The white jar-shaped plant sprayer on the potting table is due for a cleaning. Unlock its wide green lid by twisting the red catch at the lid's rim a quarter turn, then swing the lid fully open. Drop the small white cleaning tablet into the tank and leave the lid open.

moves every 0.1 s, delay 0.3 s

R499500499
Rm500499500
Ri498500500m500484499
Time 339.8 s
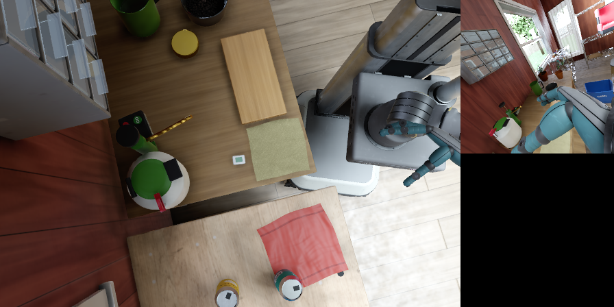C583 R573675272413535466469515594081t513490603i518589604m503590605e665719285

Ri496500500m500463488
Ri496500500m501453468
Ri497500500m502465463
Rm501485473
hold
Rm500499494
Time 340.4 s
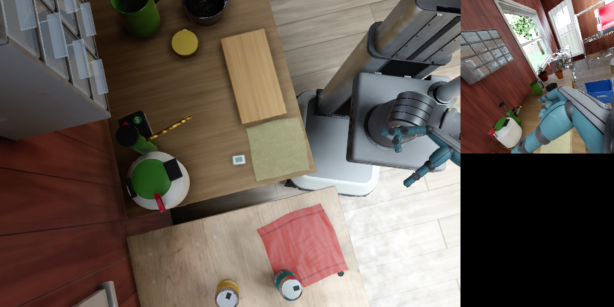C583 R573675272413534466469515594064t513490603i514589604m504545584e665719285

hold
R494501499501500500500t500501500
R487504497502500500500
R474508495504500499500t500505502i500495502
R462512491506500499500t500503501i500499500
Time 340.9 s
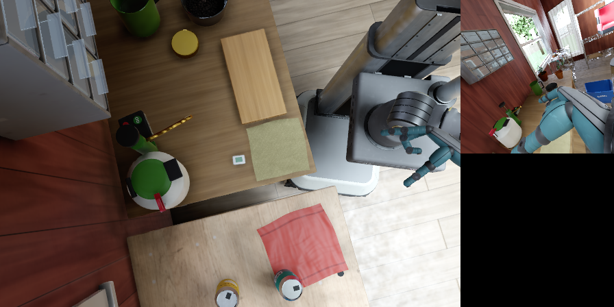C583 R573675272413534466469514594061t513490603i513589604m505536563e665719285

R451515489508499499500t500503501i500498501
R443519487510499500500i500498500
R439520487511499500500t500504501i500494502
R437521486511499500500t500512502i500486502m500500498
R436521486511499499500t500504500i500496500m500500499
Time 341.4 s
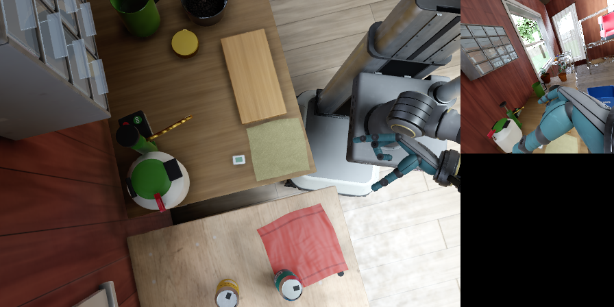C583 R558680269413538468469507595055t513494604i513586605m505536563e661717282

R436521486511499499500t500509501i500491501m500500499
R436520486511499500500t500496499i500504499m500500501
R436520486511499500500t500499499i500501499
R437520486511499500500
R437521486511499500500t500501499i500499499
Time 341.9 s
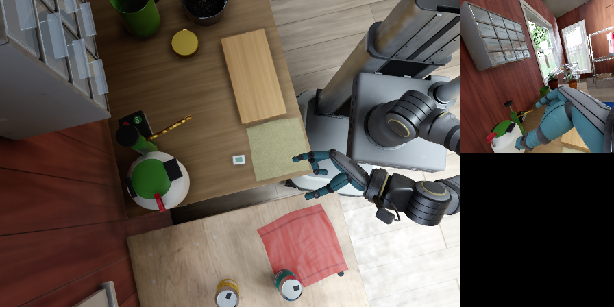C583 R531689263414544475468491594040t513503606i513575607m505536562e647711274

R443519488509499500500t500503500i500496500
R452516490508499500500t500504500
R462513493506499499500t500502500e466493505
R476508494504499500500t500512500i500488500m500500498e478486513
Rt500502500i500499500m501500500e490487513
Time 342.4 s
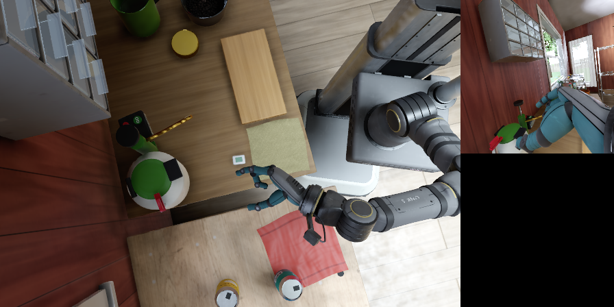C583 R504698257414548482467476591040t513502605i513574605m505536563e626711265

R498499498t500510499i500490499m500500499
R500499499t500496500i500505500m500500501
hold
Ri500507500
hold
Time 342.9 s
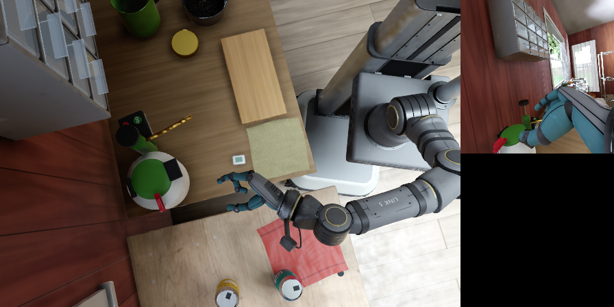C583 R496701255414549484466471590027t513511605i513565605m505536562e617708267

R501498500
R505494499500500501500
R511488499499500502500
R517481500499500503500e513493509
R523475501498500503500e516489514
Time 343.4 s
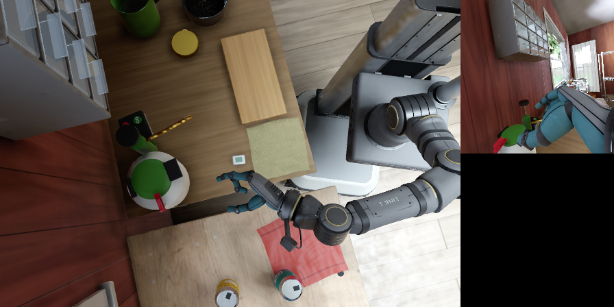C583 R496701255414549483466471590036t513506605i513572606m505536562e617708267

R527471504498500504500e519487518
R530469507497500504500e521486522
R531469511496500504500e521485526
R530471516495501503500e520484531
R527476520495501502500e516484535
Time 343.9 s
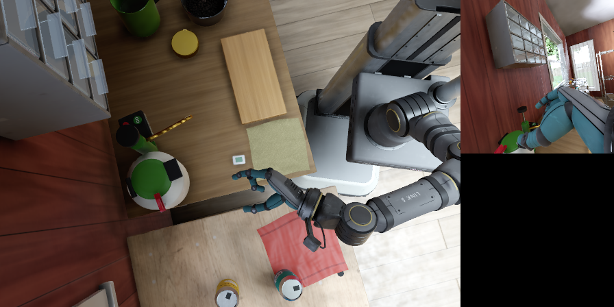C583 R505691256412544482467472590036t513506605i513573606m505536562e623704272

R521483522495501500500e511485538
R515490523496502499500e504486539
R508499522497502497500e497487538
R501508518499502496500e491488536
R495517512501502495500e484490533
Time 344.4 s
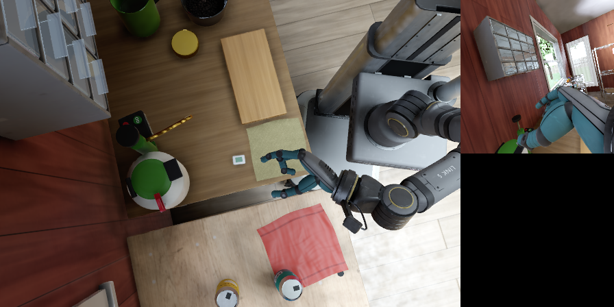C583 R518679265411540480469479593036t513506605i513573606m505536563e631696290

R490523505503501495500e479492528
R488528497505501495500e475494522
R488532490508500495500e473496515
R489533483509499496500e473498508
R491533479510498497500e474499503
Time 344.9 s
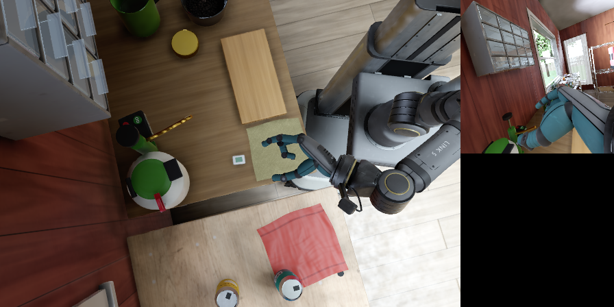C583 R517685271413546482470480593036t513506605i513573606m505536563e627692302

R493530476511498499500
R496528474511498500500
R498524475510497501500
R500520478508497501500
R501515483507498501500
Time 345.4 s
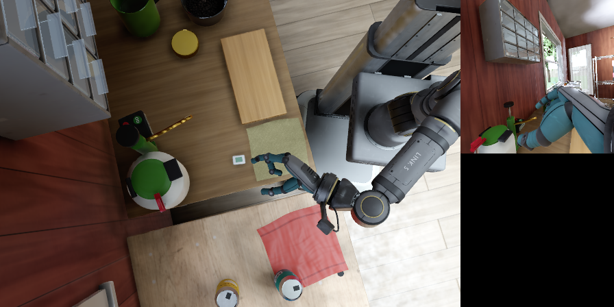C583 R513699263415552488468468589036t513506605i513573605m505536563e615691305

R501510487505498501500
R500506492
hold
hold
hold
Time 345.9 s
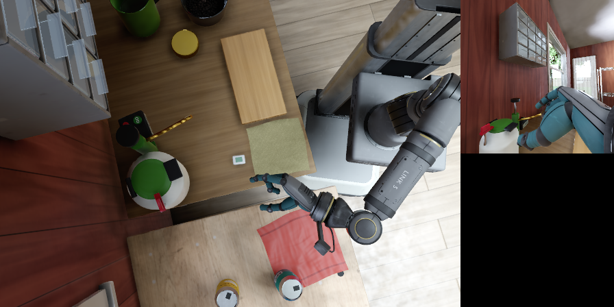C583 R513707255415551491465457583036t513506605i513573606m505536563e609692303

R493500498t500499500i500501500
R485501498i499500500
R473502496t500500499
R463502495i500499500
R453503494t500503500i501496500
R445504494500500499500t500510500i501489499m500500498
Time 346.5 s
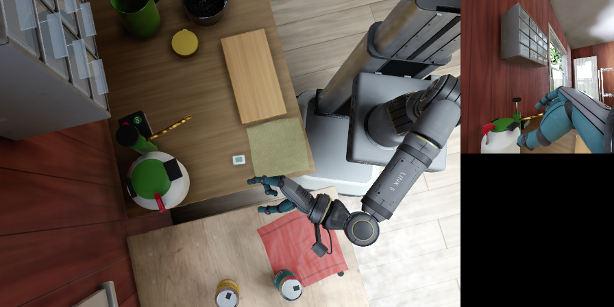C583 R511707255415551491465457583037t513505605i513573606m505536563e606693302

R441504493t500503500i500499500m500501500
R440505493500500500500i500502500m500500501
R444512493m500500501
R449521494i500501500
R457526495
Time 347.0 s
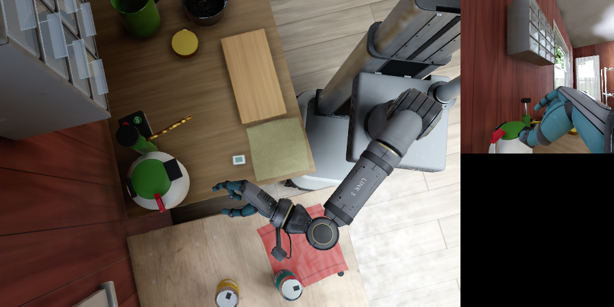C583 R490708252416553491465458583027t513511604i513566605m505537562e590699296

R465526496
R475522497
R483516498
R491509499
R496503499500500500500
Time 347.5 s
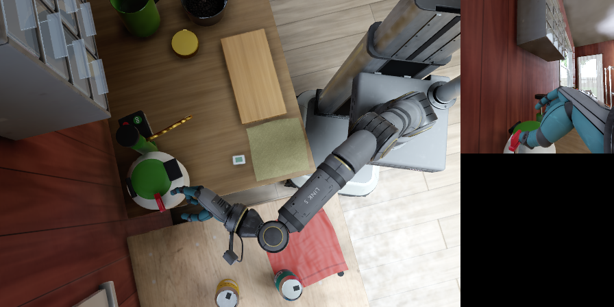C583 R469717249415553491465458583032t513509604i513570605m505537563e575714287

hold
hold
hold
R495505500
R489511500t500501500i500499500
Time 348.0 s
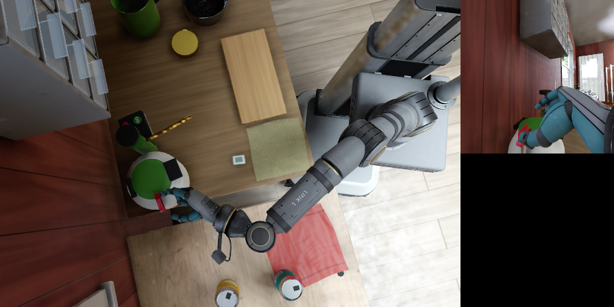C583 R464721249415552491465457583032t513509604i513570605m505537563e572718285

R485518499500500501500
R486521499
R490521499
R494517500e493509501
R497511499
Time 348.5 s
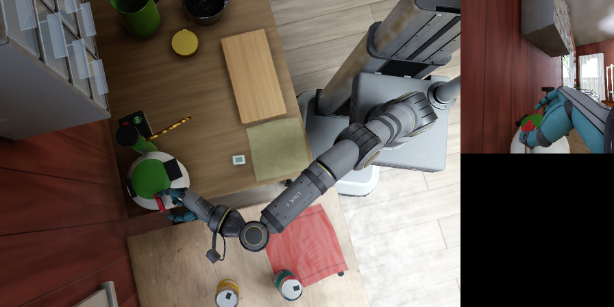C583 R460726249415552491465457584031t513510604i513569605m505537563e570722283

R499505500
hold
Rt500503500i500497500
Rt500505500i500495500
Rt500505500i500495500
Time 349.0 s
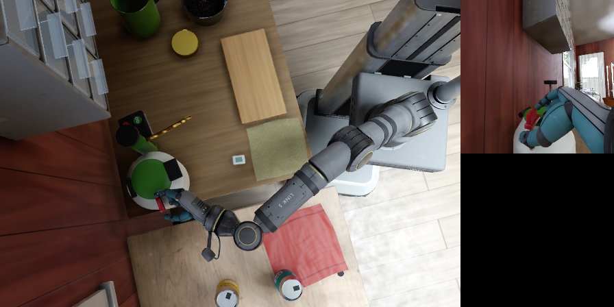C583 R458732249415552491465457583030t513510604i513569605m505537563e567726283

Rt500504500i500495500
Rt500504500i500501500
Ri500501500
Rt500504500
hold
Rt499504500
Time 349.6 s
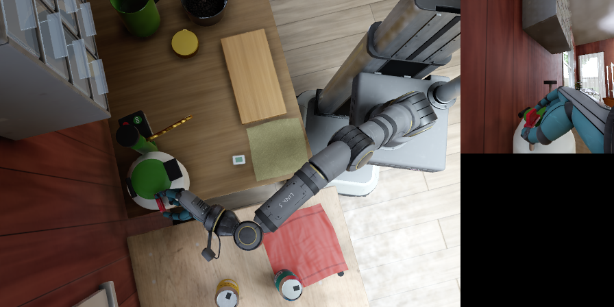C583 R458732249415552491465457583022t513517604i513566606m505537563e567726283

Rt499504500
Rt500502500i500496500
Rt501509498i501488498m500500498
Rt501517495i502480496m500500497
Rt501520494i502479495
Rt501521493i503478494m500500497
hold
Rm500500497
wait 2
Rm500500498
hold
R500498499
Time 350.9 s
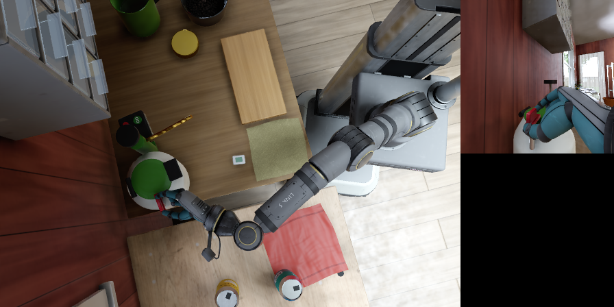C583 R458732249415552491465458584016t514522604i513563605m505537556e567726283

Rm500500498
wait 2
R501498500501498499500t500520494m500501499
R501498500502495498500
R500498501503491496500
R500498501504488494500
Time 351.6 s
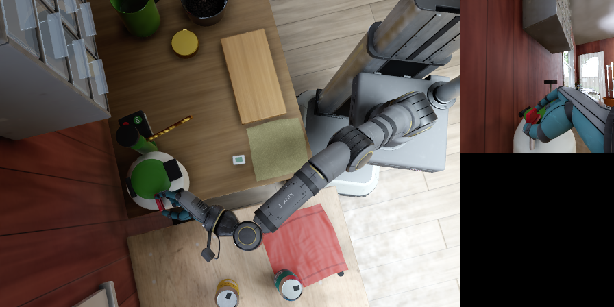C583 R458732248415552491465458584016t514522604i513563605m505537553e567726283

R500498501505484493500
R500497501506482492500
R500497502507481492500
R500497501508481492500
R499498501509481492500
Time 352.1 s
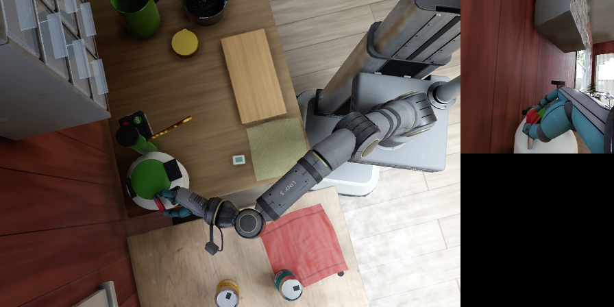C583 R457731249422559480448457574016t514521604i513563605m505538553e569719289

R499498500510481493500
R499497500510481494500
R499498500511481494500
R499498499512481495500
R499498499513482496500t498520493
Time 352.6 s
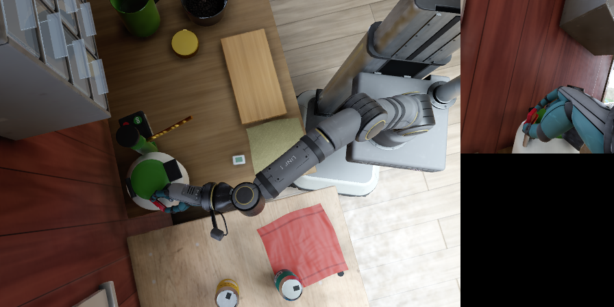C583 R457731249438572468425457550016t515522604i513563605m505538553e570713298

R500498499513482497500
R500498499514482498500
R500498499514482499500
R499498498515483500500
R499498499515483501500
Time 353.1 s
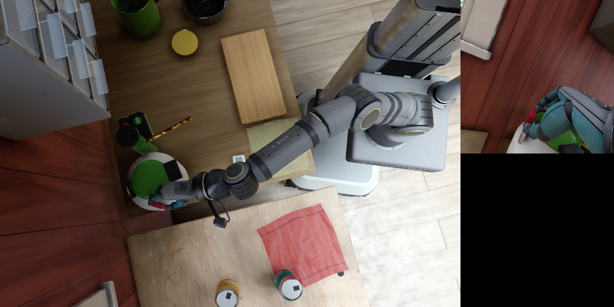C583 R457731249453582466411457519016t514522604i513563605m505538553e568715304

R499498498516483502500
R500499498516484503500
R500499498515485504500
R500499498514486505500
R500499498512487505500
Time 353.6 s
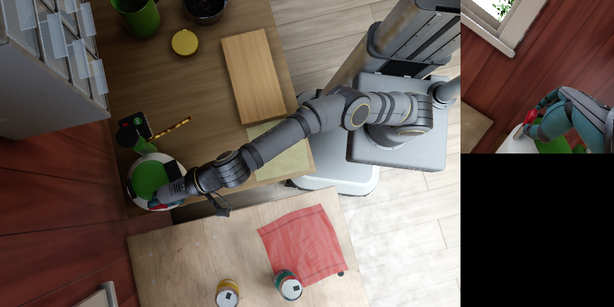C583 R457731249462589475411458485016t513522604i513563605m505538553e564720306

R500499499509490505500
R500499499506493504500
hold
hold
hold
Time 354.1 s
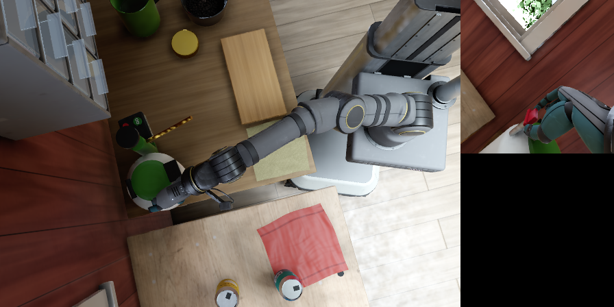C583 R457731249461591484418458461016t512522604i513563605m505538553e562723304

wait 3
R500499498
hold
Rt501520494
hold
hold
Rt500510498i501489498
Rt499500500i500500501
Rt500499500i500501500
Rt500499500i500501500
Rt500499500i500502500
R500500499t500498500i500502500
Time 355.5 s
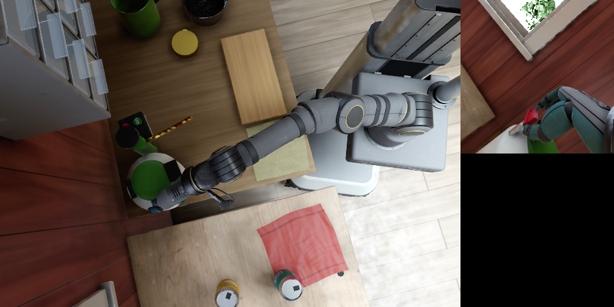C583 R457731249460590485419457459019t513520604i513565606m505538553e562723304

Rt500497500i500503500
Ri500501500
Ri500499500
Rt500496500m500499504
R501499499501499501500m500500505
R502497499501498503500m500500505
R503495498502496506500m500500505
R504492498503494510500m500499504
R507491499503492513500m500499503e507489526
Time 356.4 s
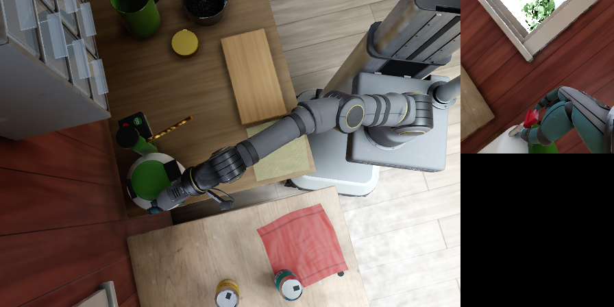C583 R457731249459590485420457458026t512514604i513567606m505537556e562723304

R510490503504490516500m500500502
R516490512504489517500i500499499
R523492524505488518500
R528496534505488518500t500503500i500497500
R530501538505488518500t501508500i501493500m500500499
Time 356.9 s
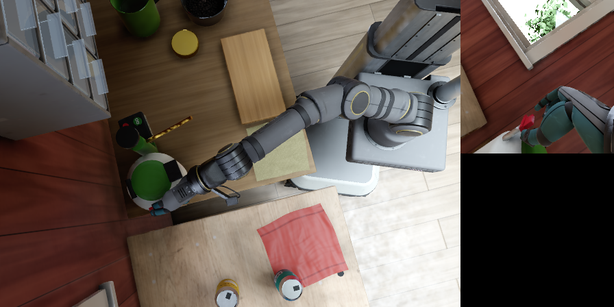C583 R459728249447583484432447449026t512513604i513567606m505536562e565719313

R525510534504489516500t500503500i500497500m501500500
R516522527504491514500t500499500i500502500m500500501
R504527517503493512500m500500501e506502515
R492524507503494509500e492511507
R484516499502496506500
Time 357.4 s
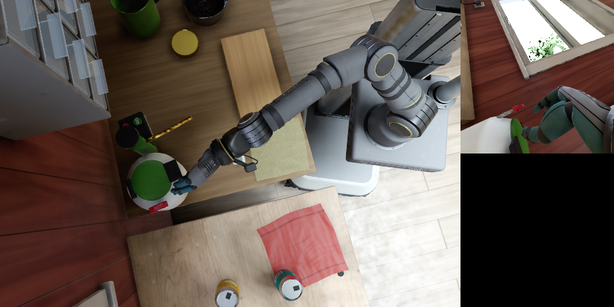C583 R469726262429567478459436435019t513517604i513561605m505537562e577710334

R482509495501497504500t500499500
R486503494
hold
hold
hold
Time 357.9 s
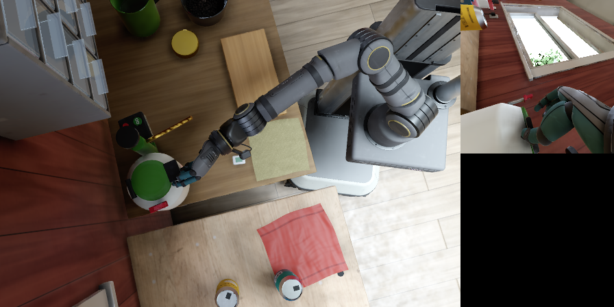C583 R466735266423558474474434430024t513514604i513565605m505537563e575715337

hold
R499494500499501500500e502495496
R498488500497501499500t500501500e502493494
R497479500493503498500e502493494
R495473501489504497500t499502500
R491466500485506497500
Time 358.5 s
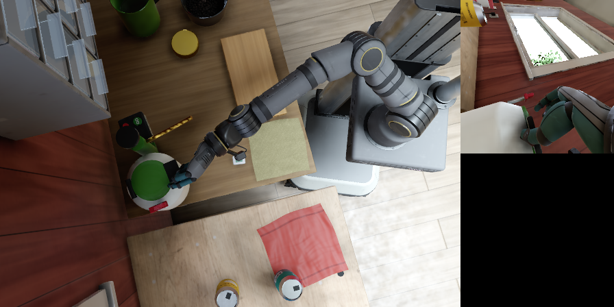C583 R464734265422557474475433430025t513513604i513565605m505537563e573717337

R487463500482507496500
R482462498481508496500t498502500
R478463497480509496500
R474466496480509496500t498503500
R472468495480509496500
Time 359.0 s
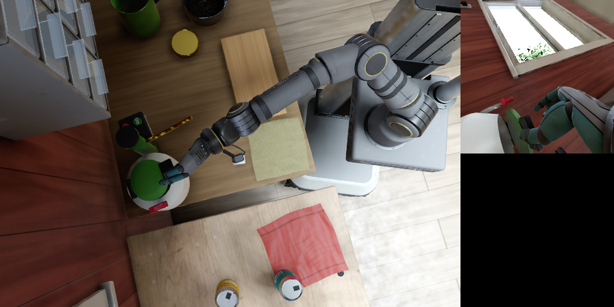C583 R461722266423556469467423445025t514513605i513565605m505537563e573714333

R470474494481508496500
R471479493482507496500
R475486493485506497500
R481491493489505498500
R495497495493504499500
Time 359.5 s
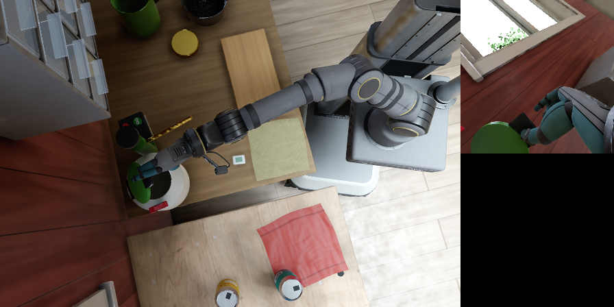C583 R450708264422551463455414476025t512513605i513565605m505537563e568715320

R508504499496502500500
R518509504t501503499
R520514506499501500500t501500500
R514520504t501498500
R504523500
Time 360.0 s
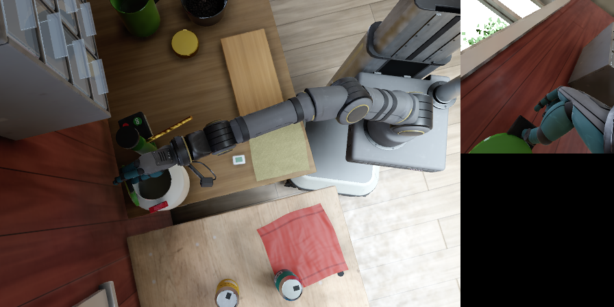C583 R444704261422547459451413493023t511515605i513565605m505537563e566717309

R491519495
R482510490
R476507487i500496500
R475505486i500492500
R479504486i500489500
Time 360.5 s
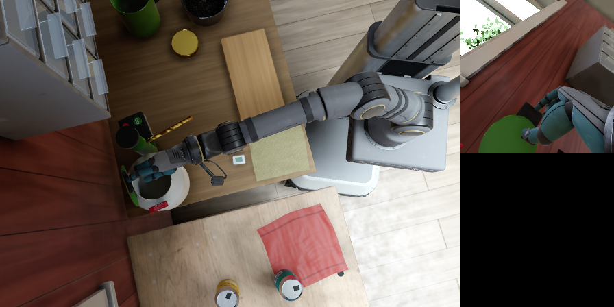C583 R448711263421546460452413495026t512514604i513568605m505537563e571711310

R482505491i500487500
R488505496i501486499
Ri501485499
Ri501484499
Ri501483498
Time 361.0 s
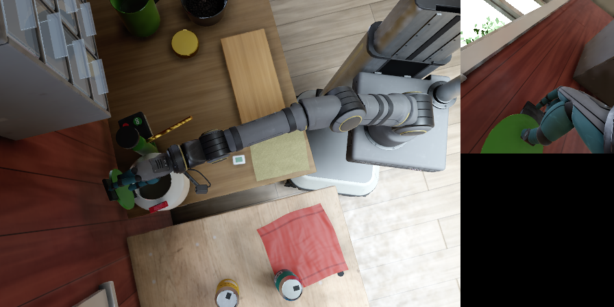C583 R439712258421546459452413494028t512514604i512572605m505537563e561724305

Ri501482498
Ri501481498
hold
Ri501480497
R498506500i501479497
Ri501478496
Ri502477496
Ri502476496
Ri502475495
Ri502475495
Ri502474494
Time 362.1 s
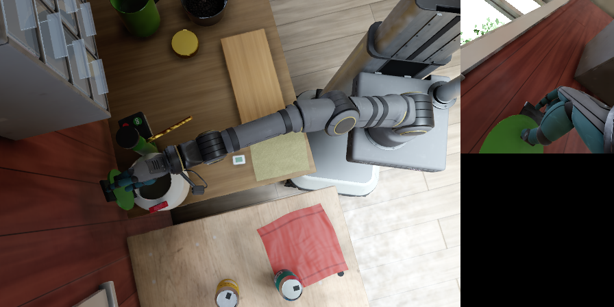C583 R438712258421545459453412494027t512514604i513570606m505537563e560728304

Ri502474494
R500507497t501503500i501488499
R506507499499501497500t501510499i501488499m500500498
R515506503498503496500t501511498i501486498
R528503511495506495500t500504499i501487499
R539498519493509495500t500493500i500504500m500500501
R548501522490512494500t499488501i499510501
R553505521488514493500
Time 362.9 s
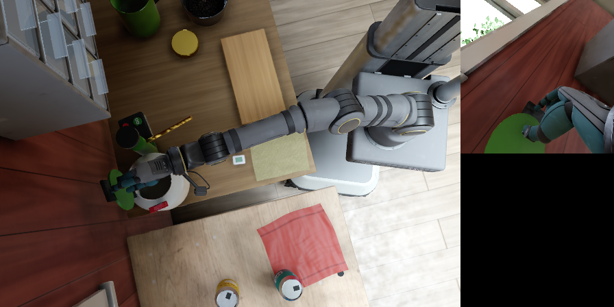C583 R440713257421547459451413496015t513521604i513560605m505537561e563722304

R554509519486515492500
R553511517486515491500
R551513514486515491500
R551513512486515491500
R550513512486515491500
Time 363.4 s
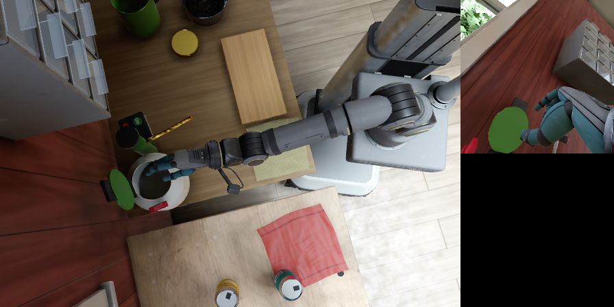C583 R460714266419547466445419518027t512512604i513567605m505537562e586700302

R550514511486515491500
R548515510487515491500
R546516509487515491500
R544518508487515491500
R541521507486514491500
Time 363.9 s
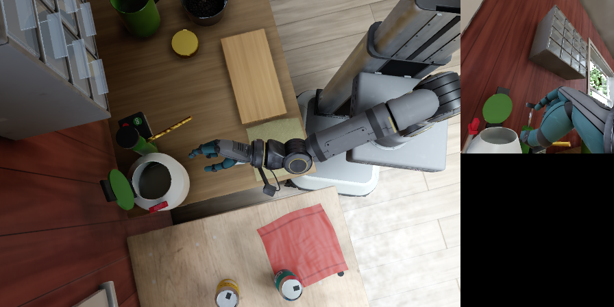C583 R483719274418551474444433549028t512511604i513567605m505537562e605692305

R538524506486514491500
R534527505486514491500
R529530504486515491500
R524534502486515492500
R518540502486515492500
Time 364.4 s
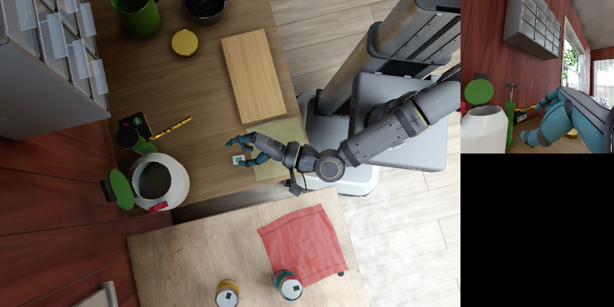C583 R502728280420556481450454574028t512511604i513567605m505537562e617691310

R513545501486515492500
R508549500486514491500
R505550500487514492500
R503546500488513493500
R503539500490511494500
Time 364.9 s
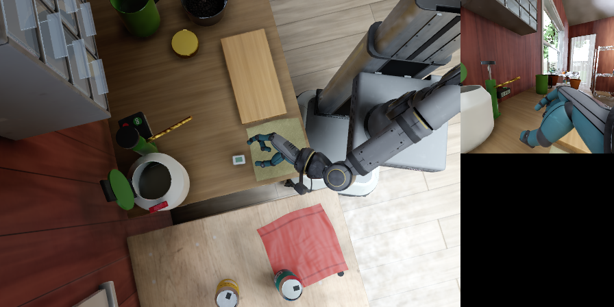C583 R513745283423563486465478591028t512511604i513567605m505537562e616691309

R502529500492508495500
R502520500495506496500
hold
R500504500
hold
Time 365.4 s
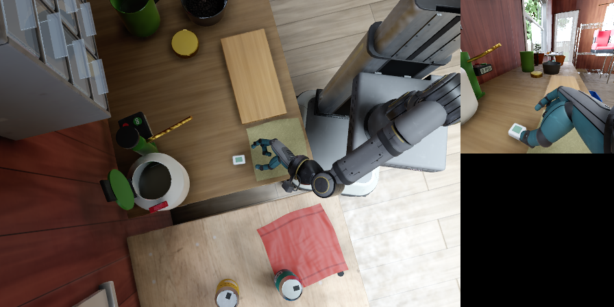C583 R515764283428568488482497598028t512511604i513567605m505537562e607692303

hold
hold
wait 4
R495504499
R490508499
R483514498
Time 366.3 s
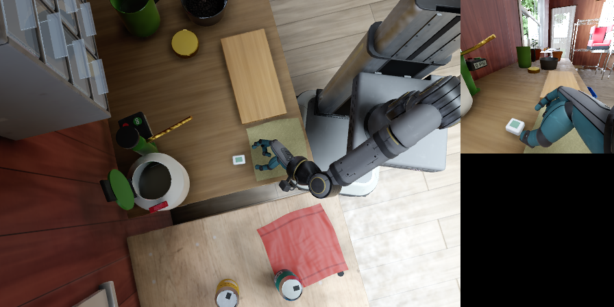C583 R515767283429569489485500599028t512511604i513567605m505537562e606693302

R478518497499499500500t500501500i500499500
R478520497e476509490
R481519497t500502500i500498500e478509492
R486516498t500505500i500496500
R491513499t500502500i500499500
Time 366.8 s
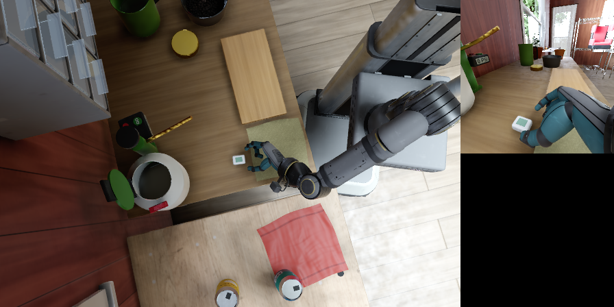C583 R509772283429570489484500599028t512511604i513567605m505537562e601694298

hold
R498503499
hold
Rt500502500i500497500
Rt500504500i500495500
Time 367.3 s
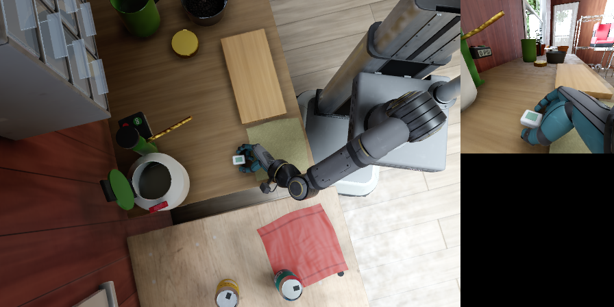C583 R504778282429569488484501599024t512514604i513565605m505537562e593698295

Ri500495500
Rt500504500i500495500
Rt500503500i500495500
Rt500503500i500495500
Rt500503500i500495500
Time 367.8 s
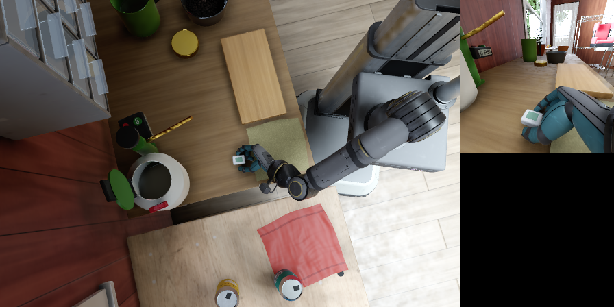C583 R504778282429569488484501599019t513517604i513560605m505537562e593698295

Rt500504500i500495500
Rt500503500i500497499
Rt500508498i501492497m500500498
R500500500t501513497i502487496m500500497
hold
Rt501514496i502487496m500500497
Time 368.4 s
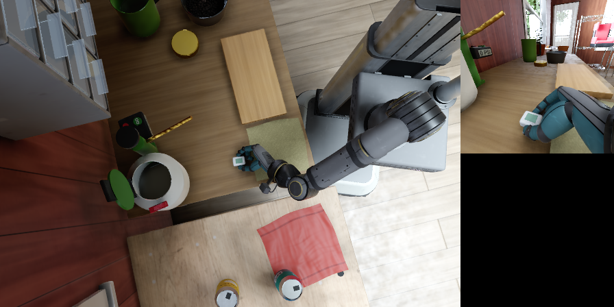C583 R504778282429569488484501599014t513520605i512555606m505537562e593698295

hold
Rm500500497
hold
hold
R502492500t501513497m500500498
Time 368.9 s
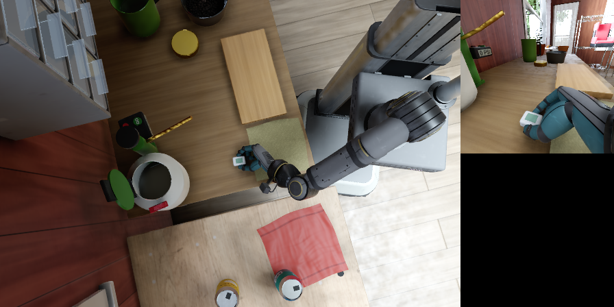C583 R504778282429569488484501599012t513521604i513554605m505537558e593698295

R503482500
R503468500
R501458499500498501500m500500498
R495447498500495501500
R489441496500492501500
R484437496499490501500
